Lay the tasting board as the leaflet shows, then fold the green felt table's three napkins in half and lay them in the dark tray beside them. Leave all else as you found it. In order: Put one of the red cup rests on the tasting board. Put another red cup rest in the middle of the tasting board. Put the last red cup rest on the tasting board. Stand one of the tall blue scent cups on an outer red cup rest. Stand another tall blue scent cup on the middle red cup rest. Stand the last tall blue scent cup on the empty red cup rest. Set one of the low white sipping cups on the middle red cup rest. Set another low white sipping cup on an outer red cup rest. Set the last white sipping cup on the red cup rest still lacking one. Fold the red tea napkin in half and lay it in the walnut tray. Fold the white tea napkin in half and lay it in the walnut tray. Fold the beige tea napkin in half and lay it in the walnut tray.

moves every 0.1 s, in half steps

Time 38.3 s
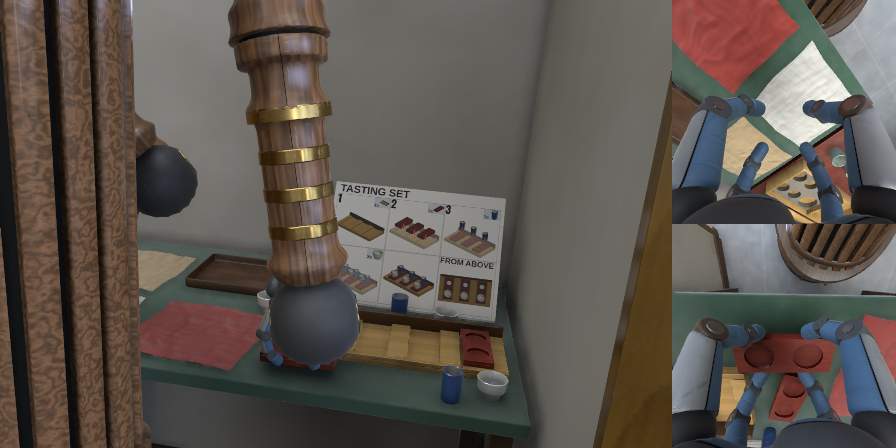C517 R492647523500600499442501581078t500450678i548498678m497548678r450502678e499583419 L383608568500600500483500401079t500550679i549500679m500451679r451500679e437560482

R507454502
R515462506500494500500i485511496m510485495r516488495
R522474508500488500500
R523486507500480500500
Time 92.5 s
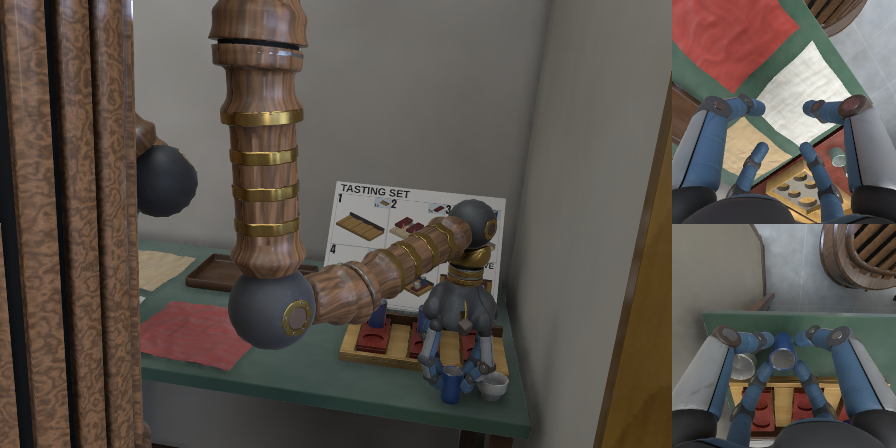C517 R562645502500600500441500581046t500467679i534500679m500533679r465500679e485585432 L383608568500600500483500401079t500550679i549500679m500451679r451500679e437559482

Rt500505500i496500500m500495500r504500500
Rt500504500i496500500m500495500r504500500
Rt500504500i496500500m500495500r504500500
Rt500504500i496500500m500495500r504500500
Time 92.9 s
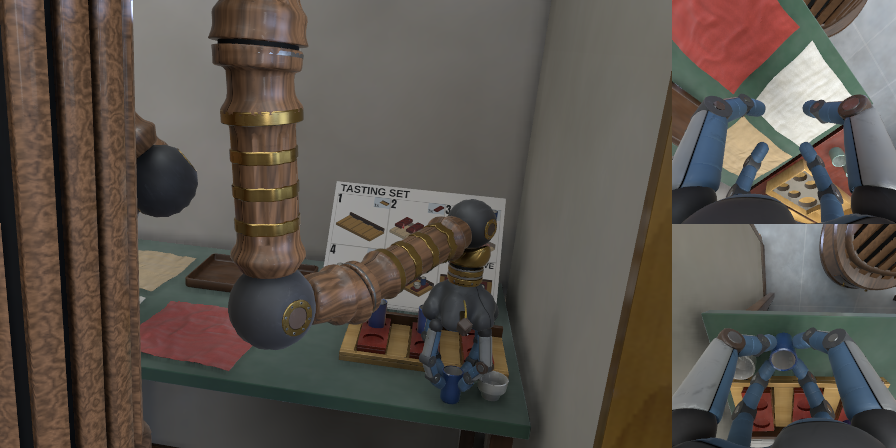C517 R562645502500600500441500581035t500472679i530500679m500527679r470500679e485585432 L383608568500600500483500401079t500550679i549500679m500451679r451500679e437559482

Rt500504500i496500500m500495500r504500500
Rt500499500i496500500m500499499r505500500
Ri495500500m500500499r502500500
Rt500503499i498500499m500495498r502500499
Rt500507497i494500496m500490496r507500496
Rt500510496i489500494m500486494r512500494
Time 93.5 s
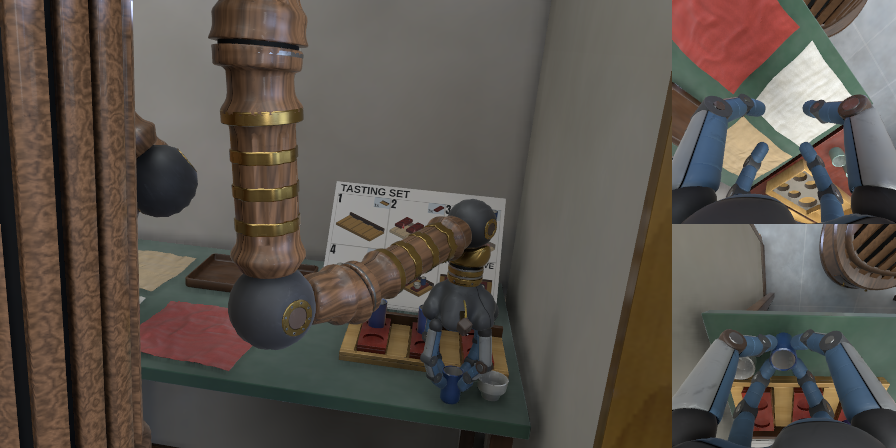C517 R562645502500600500441500581033t500473679i527500679m500525679r472500679e485585432 L383608568500600500483500401079t500550679i549500679m500451679r451500679e437559482

Ri488500494m500486494
Ri489500495
hold
Rt500509496
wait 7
R497490500
R497480500
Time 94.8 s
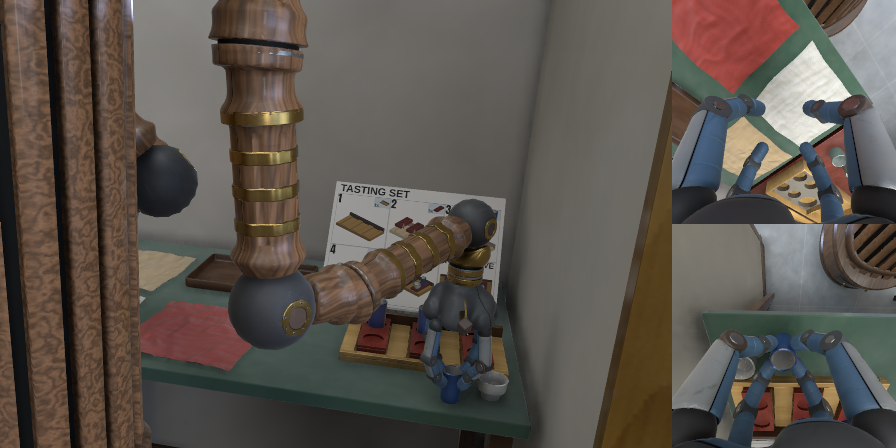C517 R562644502500600500441500581031t500474679i526500678m500525679r473500678e485585432 L383608568500600500483500401079t500550679i549500679m500451679r451500679e437559482

R499470498
R499460498
R498452501
R501448507501498502500
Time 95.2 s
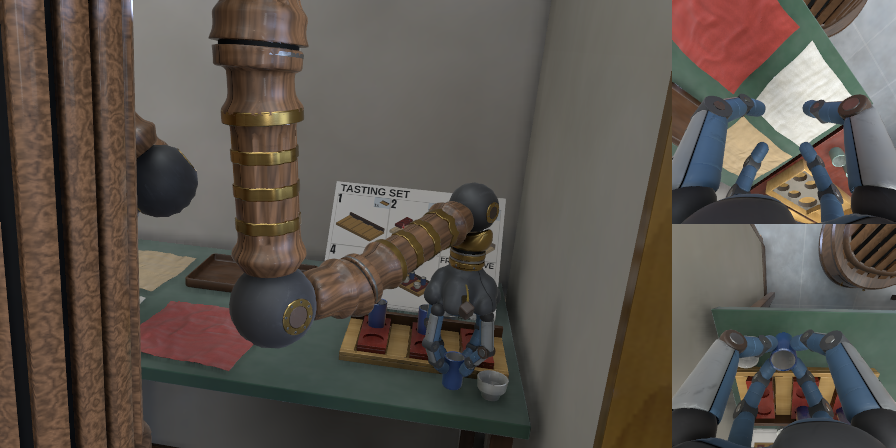C517 R562636502500600500441500581031t500474679i526500678m500525679r473500678e485585434 L383608568500600500483500401079t500550679i549500679m500451679r451500679e437559482

R508456522i490500496m500486493
R516470536
R519486546
R520494551
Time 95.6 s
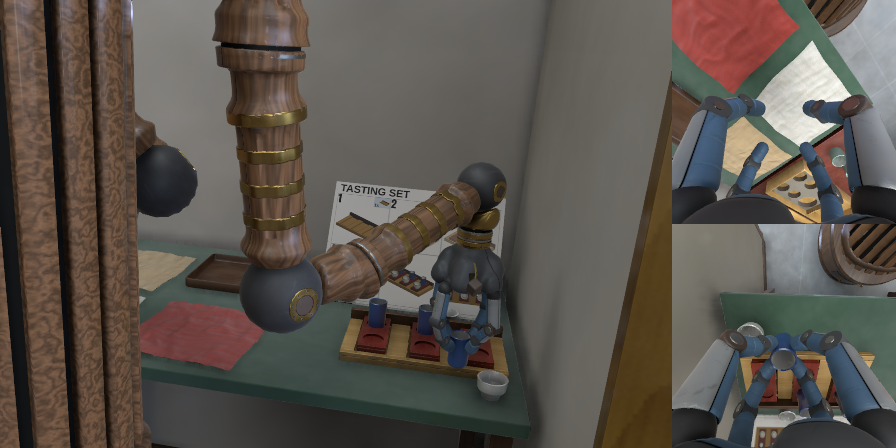C517 R565630509499600501441499580031t500474679i526500678m500525679r473500678e487585445 L383608568500600500483500401079t500550679i549500679m500451679r451500679e437559482

R520496551
R520496551e508488568
R522498549
R520498551
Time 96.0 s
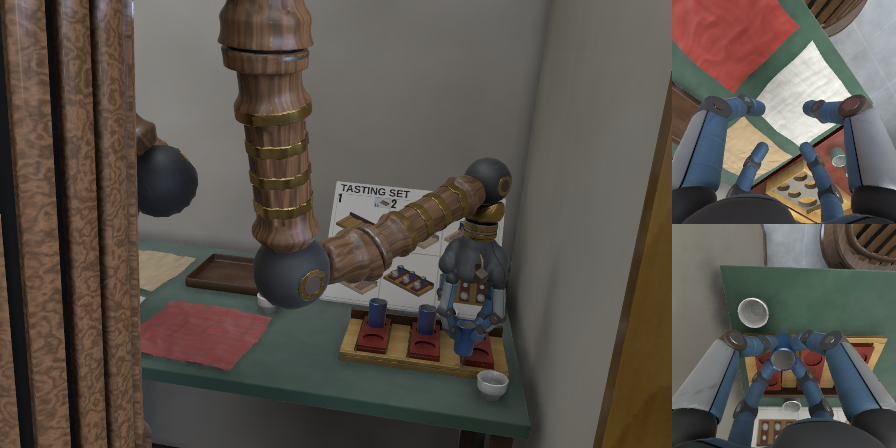C517 R570630521499600500440499580031t500474679i526500678m500525679r473500678e490582459 L383608568500600500483500401079t500550679i549500679m500451679r451500679e437559482

R522496549
R520496551
R520496551
R520498551
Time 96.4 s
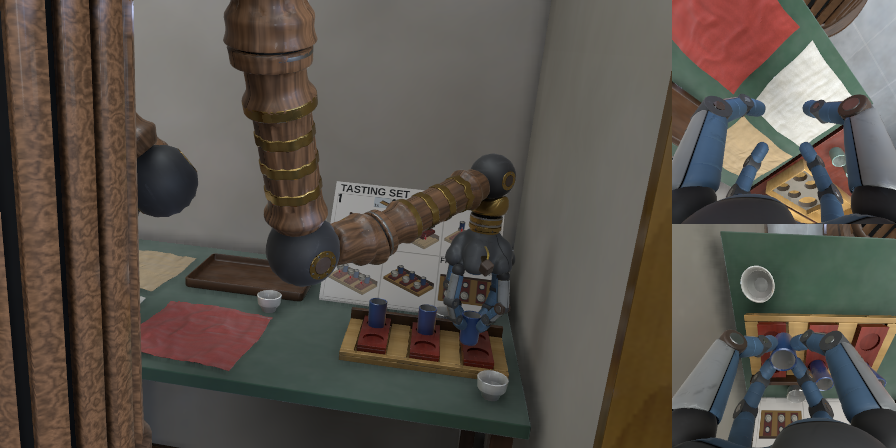C517 R575630532499600500441499580031t500474679i526500678m500525679r473500678e493578471 L383608568500600500483500401079t500550679i549500679m500451679r451500679e437559482

R520498551
R520496551
R520496551
R520498548
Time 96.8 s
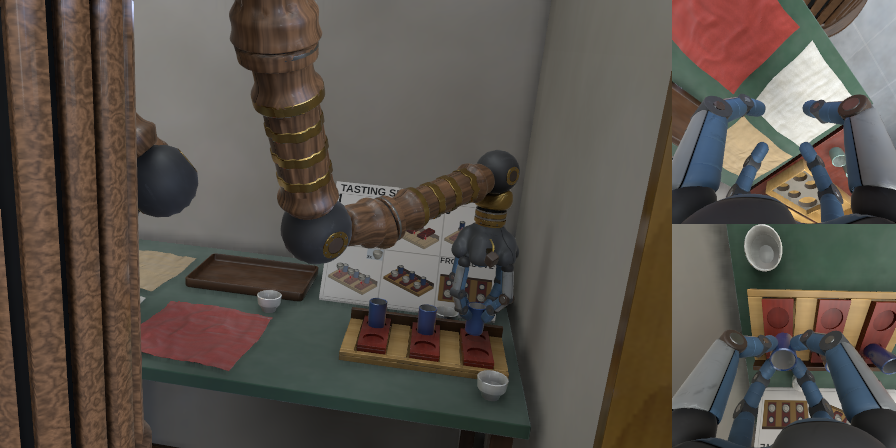C517 R580630543499600500440499580031t500474679i526500678m500525679r473500678e497573482 L383608568500600500483500401079t500550679i549500679m500451679r451500679e437559482

R517502540
R512506531e512480534
R504512517
R499512506
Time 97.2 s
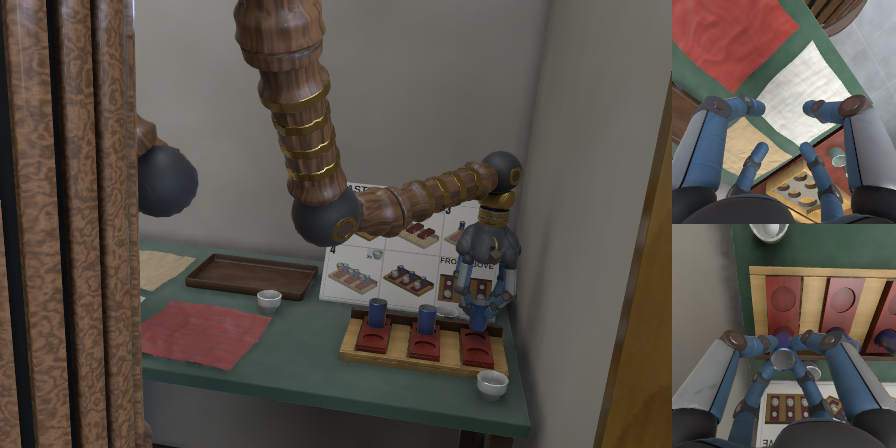C517 R583632551499600500440499580031t500474679i526500678m500525679r473500678e500569488 L383608568500600500483500401079t500550679i549500679m500451679r451500679e437560482

R497508497
Rt500510496i491501496m500485493r510500496
hold
hold
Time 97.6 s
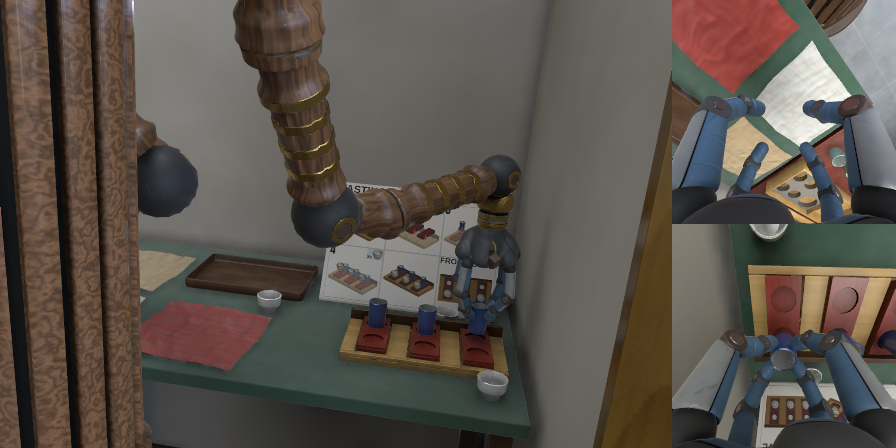C517 R583633550499600500441499580031t500474679i526500679m500525679r473500679e500570488 L383608568500600500483500401079t500550679i549500679m500451679r451500679e437560482

R497498500
R497502500
R497504500499502498500
R497506500
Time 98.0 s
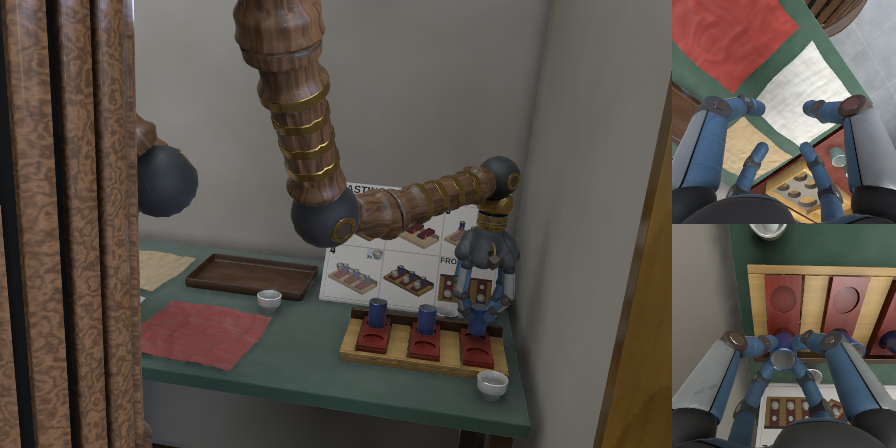C517 R583634551500600500441500581031t500474679i526500679m500525679r473500679e500570488 L383608568500600500483500401079t500550679i549500679m500451679r451500679e437560482

R497504500
R499504498
R497504497
R496506498
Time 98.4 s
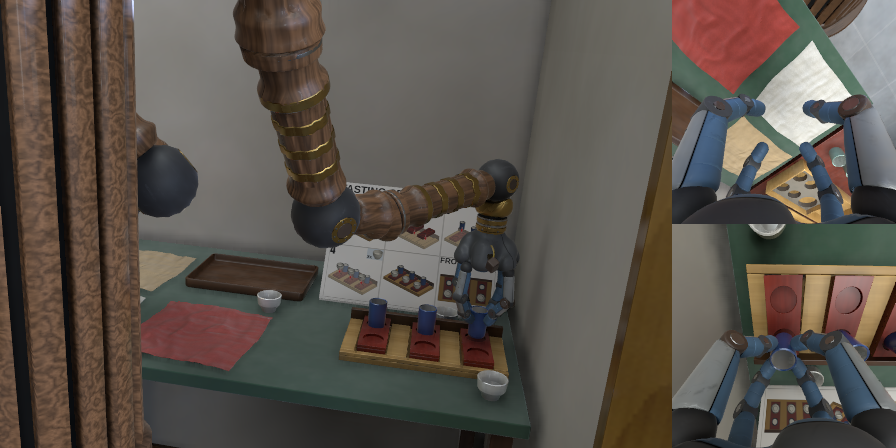C517 R584636551500600500441500581031t500474679i526500679m500525679r473500679e500570488 L383608568500600500483500401079t500550679i549500679m500451679r451500679e437560482

R497506500
R497504500
R499504498
R499504498
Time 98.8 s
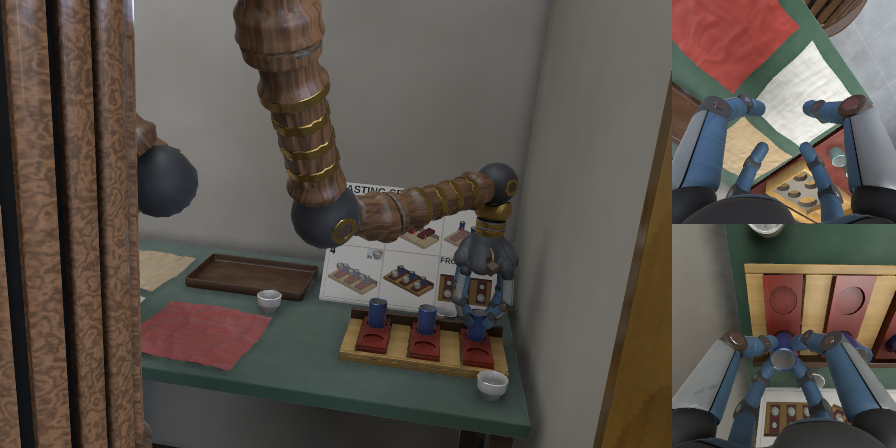C517 R583638551500600500441500581031t500474679i526500679m500525679r473500679e500570488 L383608568500600500483500401079t500550679i549500679m500451679r451500679e437560482

R497504500
R496504498
R497504497
R497496500
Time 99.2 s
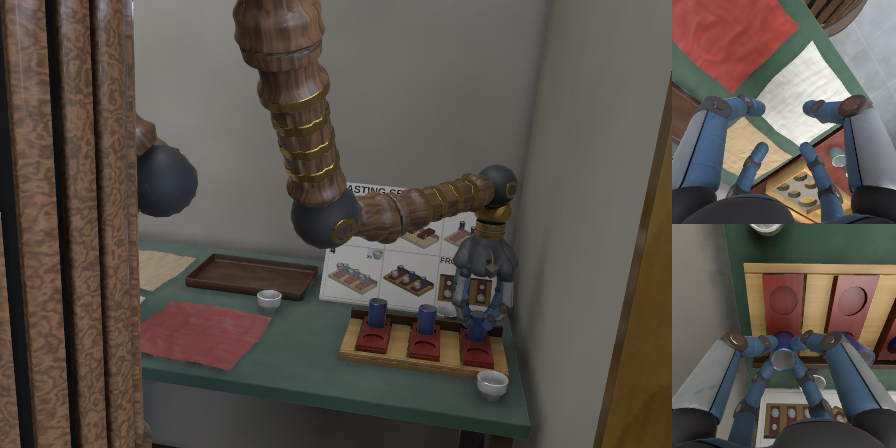C517 R584638551500600500441500581031t500474679i526500678m500525679r473500679e500570487 L383608568500600500483500401079t500550679i549500679m500451679r451500679e437560482

Rt500510495i492500497m500484492r509501496
R499498498
hold
hold
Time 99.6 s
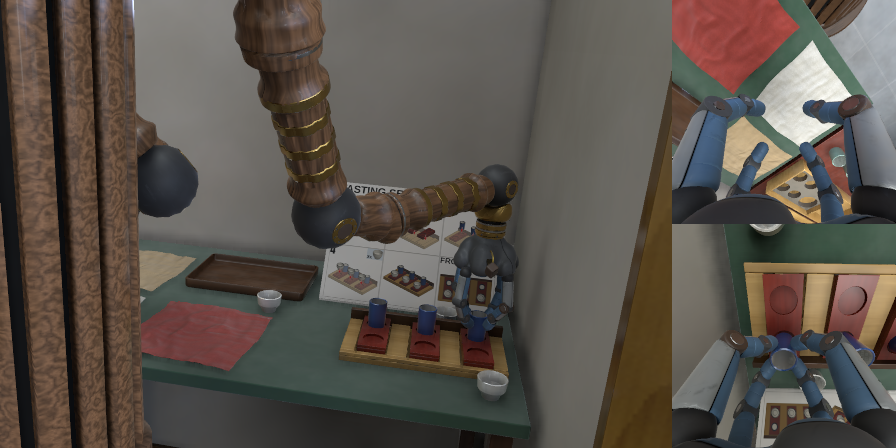C517 R584638551500600500441500581031t500474679i526500679m500525679r473500679e500570488 L383608568500600500483500401079t500550679i549500679m500451679r451500679e437560482

hold
Rt500506497i495500498m500490496r506500498
Rt500501500i499500500m500498500r501500500
Rt500499500i501500500m500501500r499500500
Rt500499500i502500500m500501500r499500500
Rt500498499i502500499m500502499r498500499
Rt500498499i503500499m500502499r497500499
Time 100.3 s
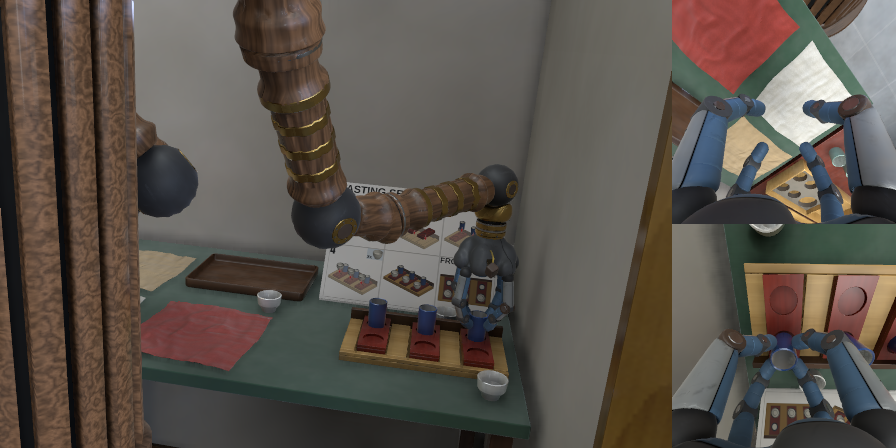C517 R584638551500600500441500581036t500472679i529500679m500527679r471500679e500570487 L383608568500600500483500401079t500550679i549500679m500451679r451500679e437560482

Rt500492500i507500500m500509499r493500500
Rt500488500i512500500m500513500r488500500
Rt500487500i513500500m500515500r487500500
Ri509500500r491500500
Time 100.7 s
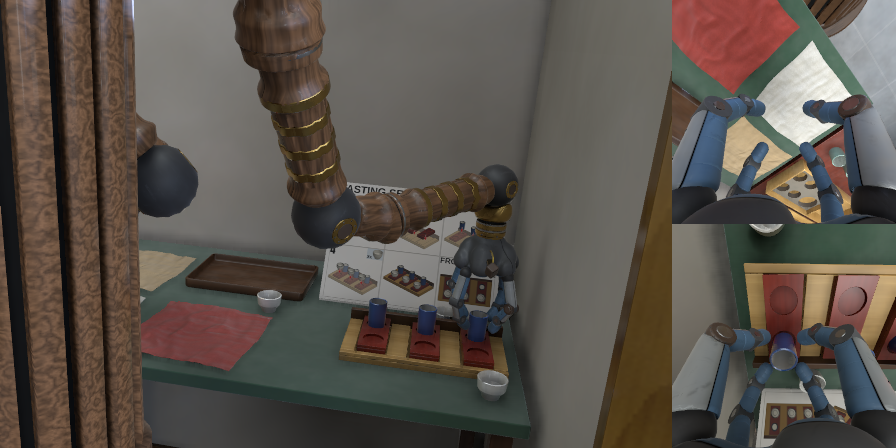C517 R584638551500600500441500581062t500459679i541500678m500541679r459500678e500570487 L383608568500600500483500401079t500550679i549500679m500451679r451500679e437560482

hold
hold
hold
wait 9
R496490498
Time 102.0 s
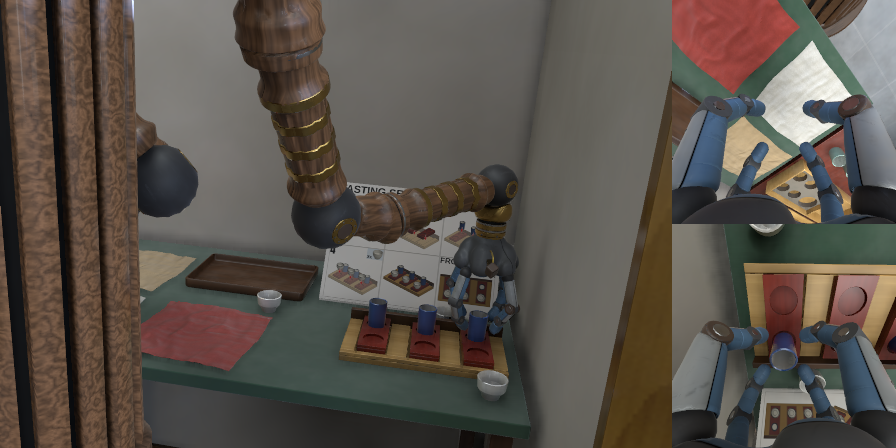C517 R584638551500600500441500581068t500456679i543500679m500544679r456500679e500570487 L383608568500600500483500401079t500550679i549500679m500451679r451500679e437560482

R496482498
R497470500
R497462500
R495456507
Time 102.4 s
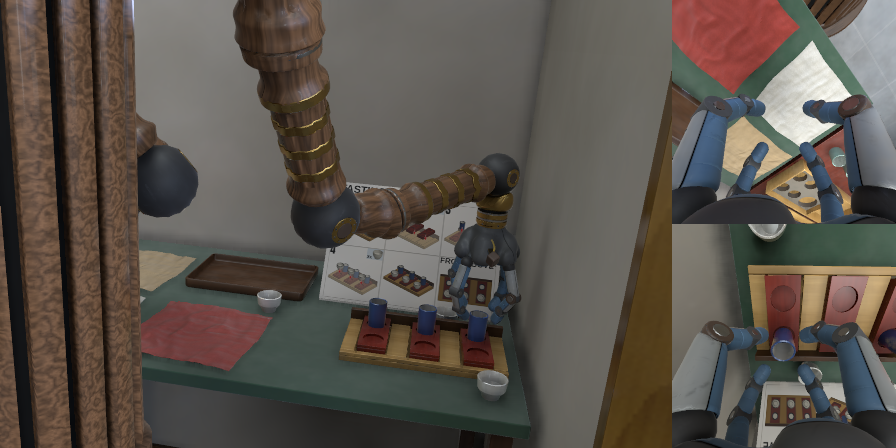C517 R583632551500600500441500581068t500456679i543500679m500544679r456500679e500570488 L383608568500600500483500401079t500550679i549500679m500451679r451500679e437560482

R491456517
R485468532
R478486543500500500500
R478494549
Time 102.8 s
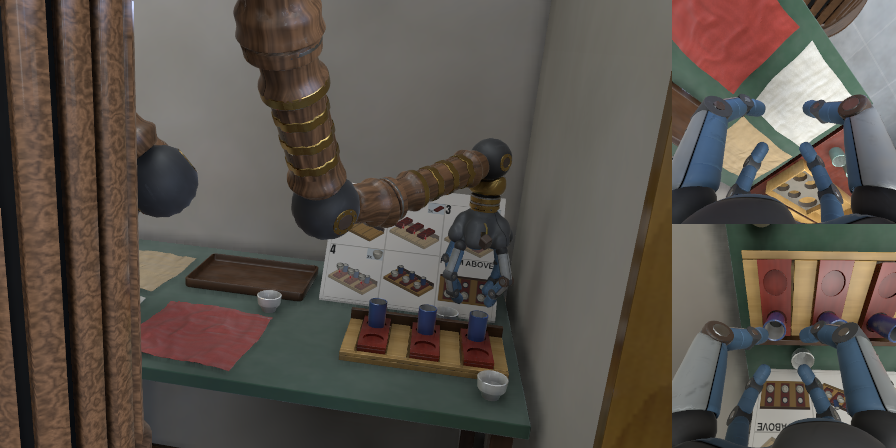C517 R580627559500600500441500581068t500456679i543500679m500544679r456500679e500568492 L383608568500600500483500401079t500550679i549500679m500451679r451500679e437560482

R478496549
R478498549
R478498549
R478496549
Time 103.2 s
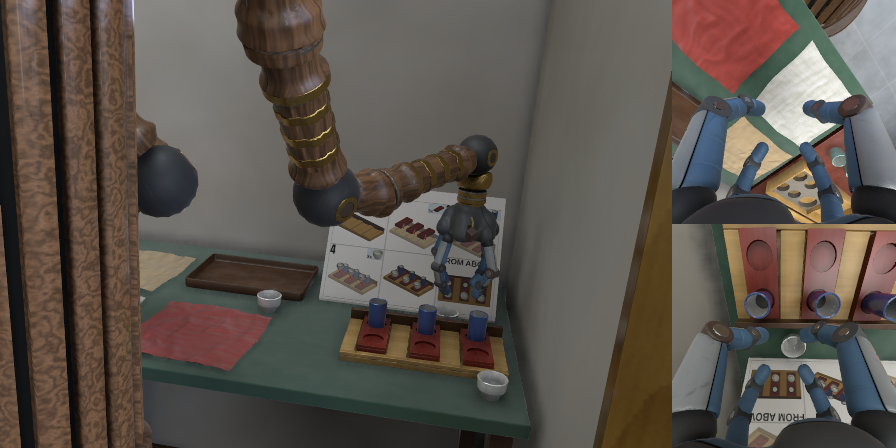C517 R576627570500600500441500581068t500456679i543500679m500544679r456500679e500564497 L383608568500600500483500401079t500550679i549500679m500451679r451500679e437560482

R478498549
R480512542
R483526534
R488534517
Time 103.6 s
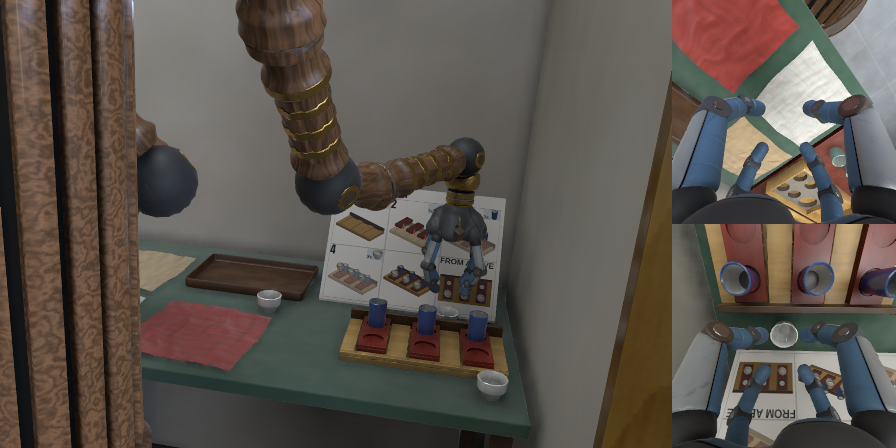C517 R572631578500600499441501581068t500456679i543500679m500544679r456500679e500560502 L383608568500600500483500401079t500550679i549500679m500451679r451500679e437560482

R495532504e501494507
R499526498
R497516500
R497508497
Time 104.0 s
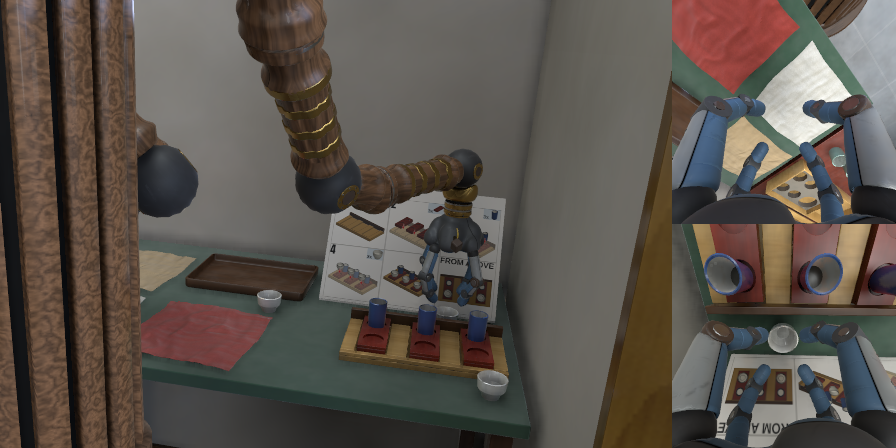C517 R572637579500600500441500581068t500456679i543500679m500544679r456500679e500560503 L383608568500600500483500401079t500550679i549500679m500451679r451500679e437560482

hold
hold
hold
R497498500
R497500500
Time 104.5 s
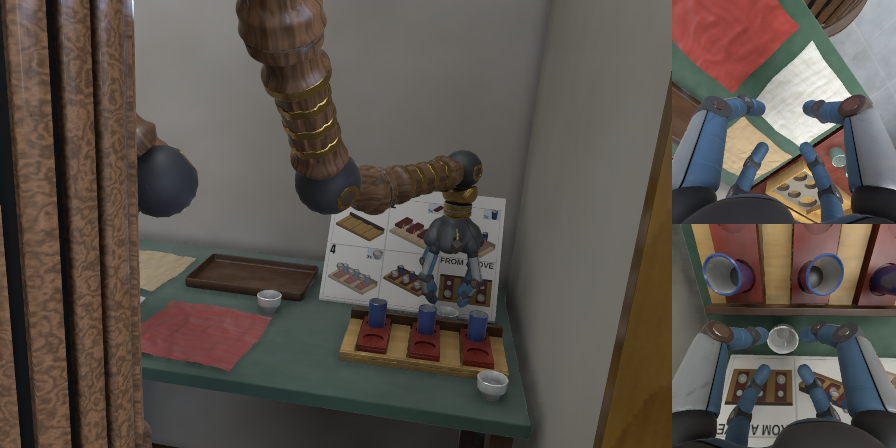C517 R572637579500600500441500581068t500456679i543500679m500544679r456500679e500560502 L383608568500600500483500401079t500550679i549500679m500451679r451500679e437560482

R499504498497500500500
R500506500494500499500
R498508501493500501500
R497510500494500502500
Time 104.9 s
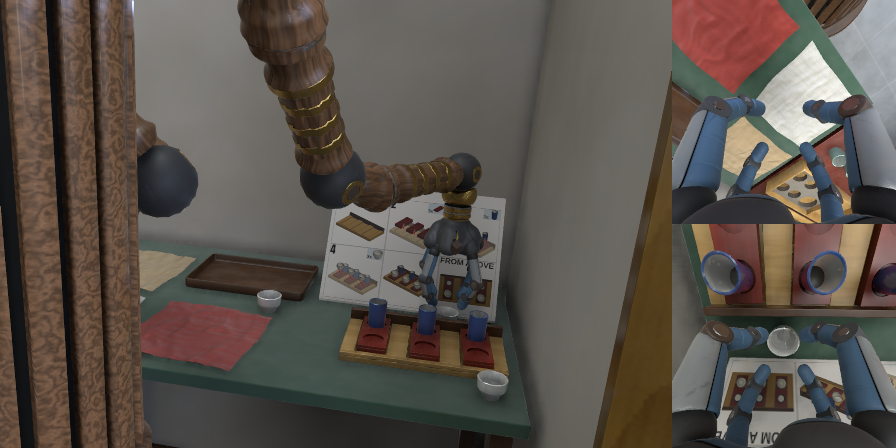C517 R572639579500600496441503581068t500456679i543500679m500544679r456500679e502558504 L383608568500600500483500401079t500550679i549500679m500451679r451500679e437560482

R497510500496500501500
R499508498494500499500
R499508498494500499500
R498508501496500501500
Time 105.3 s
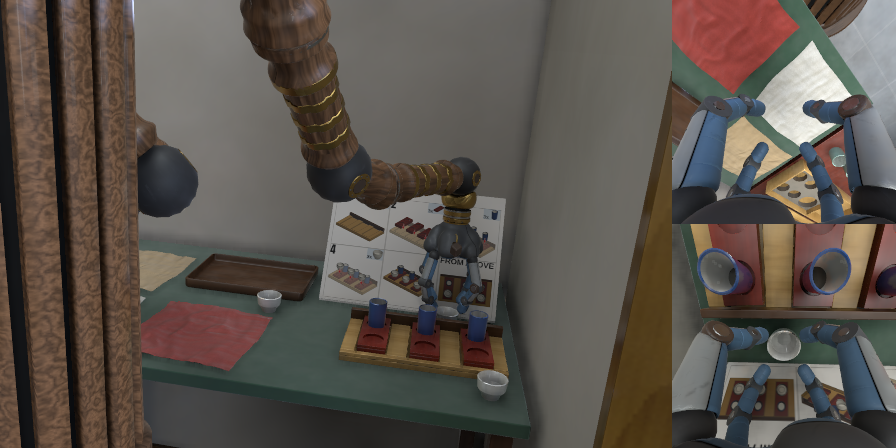C517 R573642579499600492441506581068t500456679i543500679m500544679r456500679e505556506 L383608568500600500483500401079t500550679i549500679m500451679r451500679e437560482

R498508501496500501500
R499508498
R497508497
R496508498
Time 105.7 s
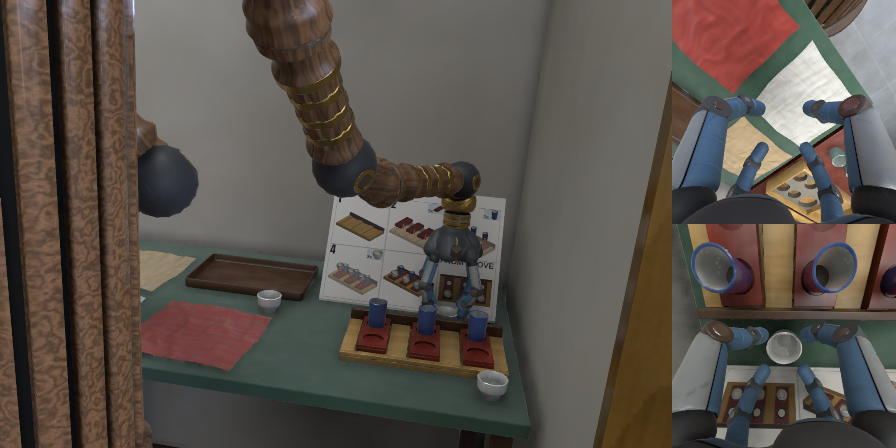C517 R573644579499599490441507581068t500456679i543500679m500544679r456500679e507554508 L383608568500600500483500401079t500550679i549500679m500451679r451500679e437560482

R496508498
R496508498
R497508500
R497508500
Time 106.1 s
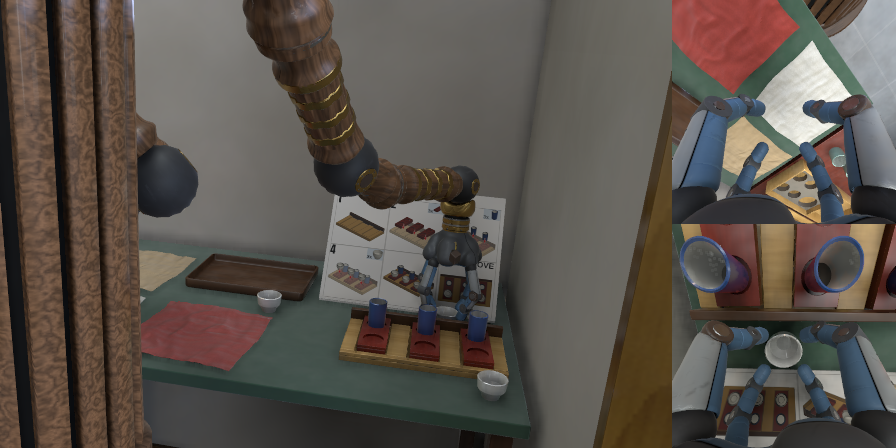C517 R573647579499599490441507581068t500456679i543500679m500544679r456500679e507553508 L383608568500600500483500401079t500550679i549500679m500451679r451500679e437560482

R497508497
R497506497
R499504498
R497502500
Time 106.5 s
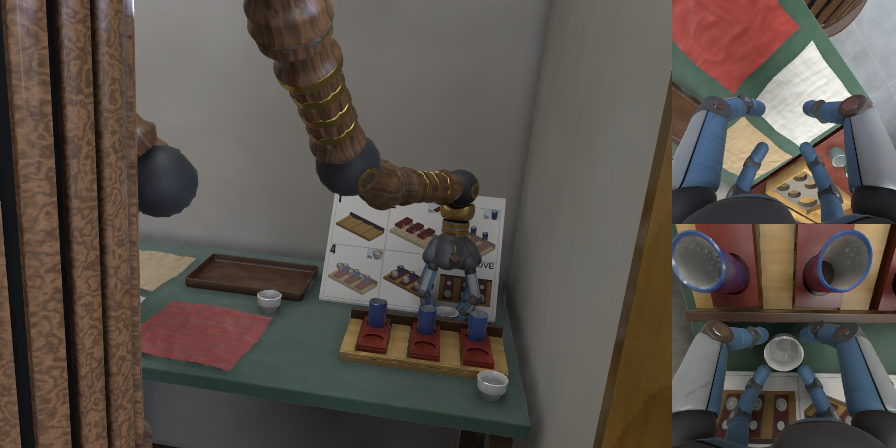C517 R573648579499600490441507581068t500456679i543500679m500544679r456500679e508553508 L383608568500600500483500401079t500550679i549500679m500451679r451500679e437560482

hold
hold
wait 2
Rt500504500i497500500m500497500r503500500
Rt500509500i491500500m500491500r509500500
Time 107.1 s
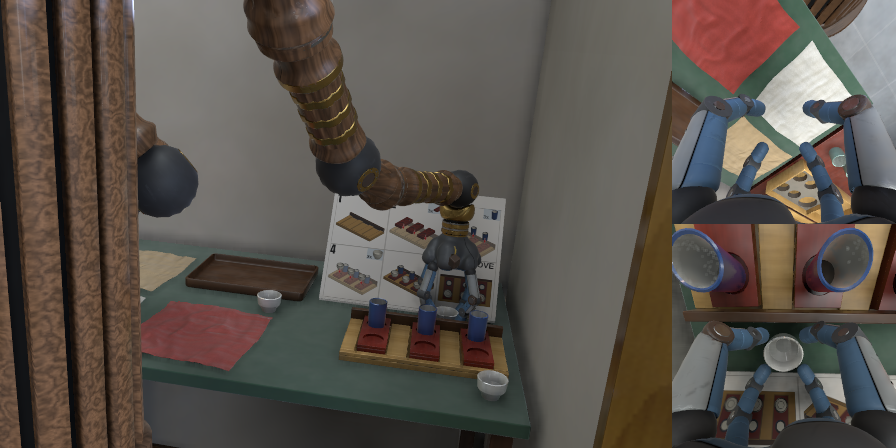C517 R573649579499600490441507581065t500459679i542500679m500543679r458500679e508553508 L383608568500600500483500401079t500550679i549500679m500451679r451500679e437560482

Rt500512500i489500500m500489500r511500500
Rt500512500i488500500m500488500r512500500
Rt500512500i488500500m500488500r512500500
Rt500502499i498500499m500497499r501500499
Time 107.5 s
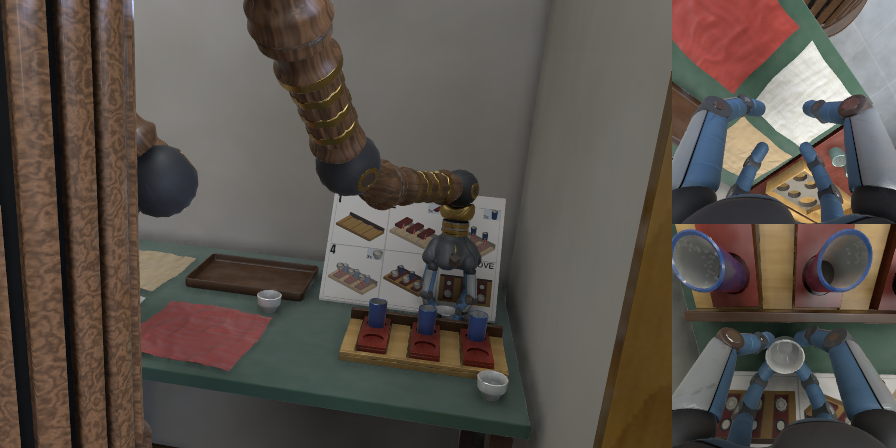C517 R573648579499600490441507581048t500468681i534500681m500535681r467500681e508553508 L383608568500600500483500401079t500550679i549500679m500451679r451500679e437560482

Rt500504497i493500496m500493496r505500497
Rt500508495i489500493m500488493r510500494
R499498498t500509495i487500493m500486493r512500494
Ri488500495
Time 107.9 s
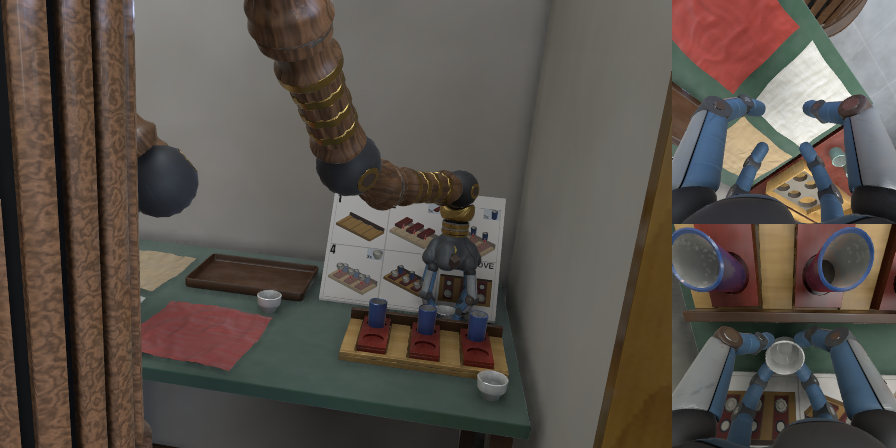C517 R573649579499600490441507581047t500468679i533500678m500535679r467500679e508553508 L383608568500600500483500401079t500550679i549500679m500451679r451500679e437560482

Rm500487495
hold
hold
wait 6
R497488497
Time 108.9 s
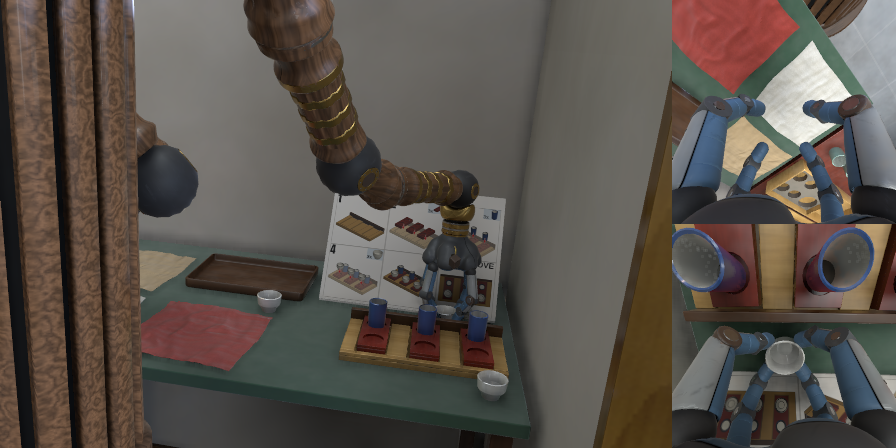C517 R573649579499600490441507581047t500468679i533500679m500535679r467500678e508553508 L383608568500600500483500401079t500550679i549500679m500451679r451500679e437560482

R497480497
R496470498
R496460498
R497452500
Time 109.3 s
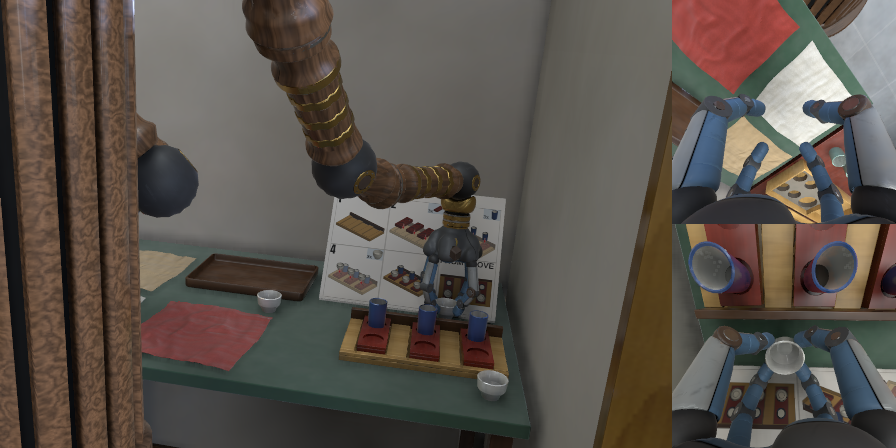C517 R573643579499600491441507581047t500468679i533500679m500535679r467500678e506554507 L383608568500600500483500401079t500550679i549500679m500451679r451500679e437560482

R499446498498498501500i488501496m501487495r511499496
R497442497
R497442497
R494444492
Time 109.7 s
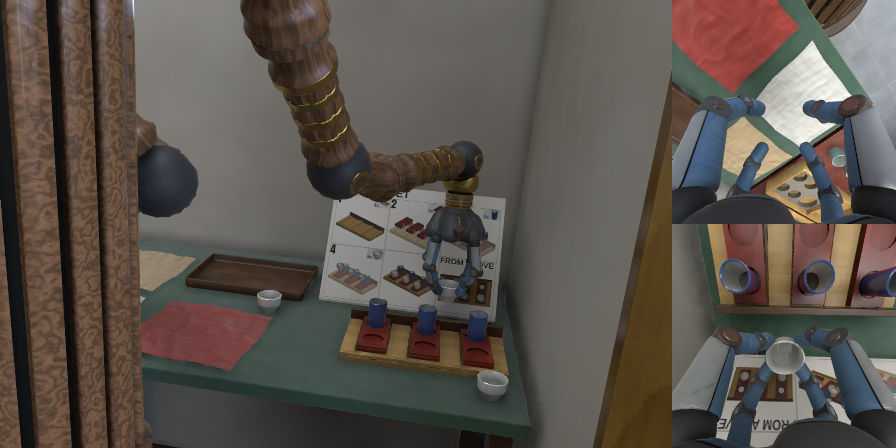C517 R573631579499600490441507580048t500468679i533500679m500535679r467500678e504555507 L383608568500600500483500401079t500550679i549500679m500451679r451500679e437560482

R490448485e485500504
R485462468
R481476457
R477490449
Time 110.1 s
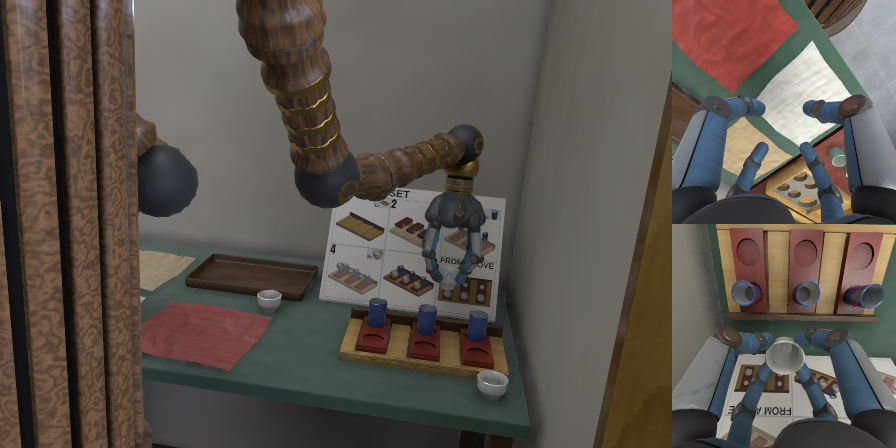C517 R570623573499600490441507580048t500468679i533500679m500535679r467500678e499559504 L383608568500600500483500401079t500550679i549500679m500451679r451500679e437559482

R476496448
R476500448
R476498448
R476498448
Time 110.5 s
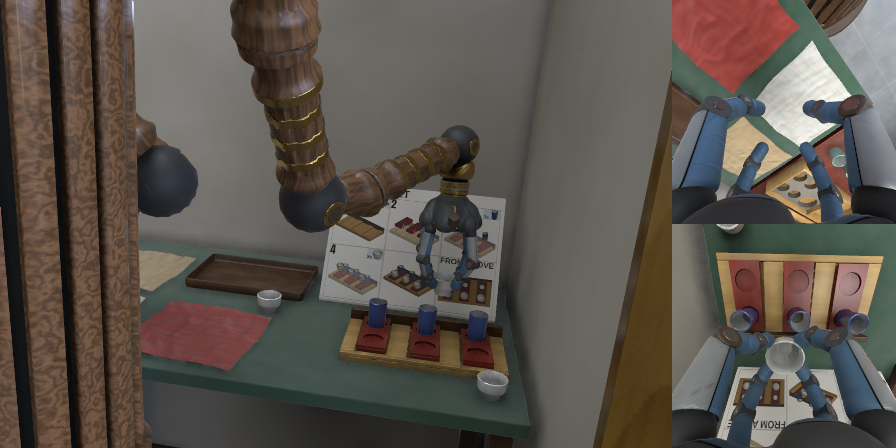C517 R565622562499600490441507580048t500468679i533500679m500535679r467500678e494567494 L383608568500600500483500401079t500550679i549500679m500451679r451500679e437559482

R479498448
R476500448
R476500448t500508497i488502495
R477498446
